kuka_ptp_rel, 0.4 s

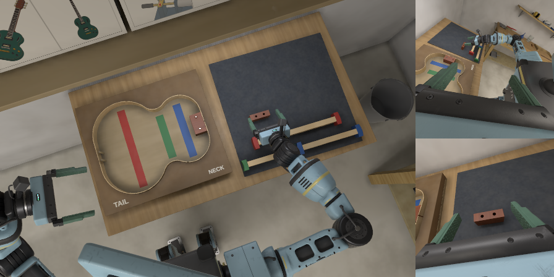R joints 76 93 -70 113 -136 28 51, 523 -516 111, 82 -3 -57, -3 -100 1, 106. L joints 108 32 -32 96 -58 85 -4, 431 90 477, -10 -90 -42, -97 0 23, 110. Torso joints 438. Base. Camera 331 -211 1271, 16 -6 -99, -33 -94 0

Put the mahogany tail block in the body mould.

R: PTP_REL {A1 -0.77, A2 -0.59, A3 -1.14, A4 -0.50, A5 -4.29, A6 -0.57, A7 4.07}
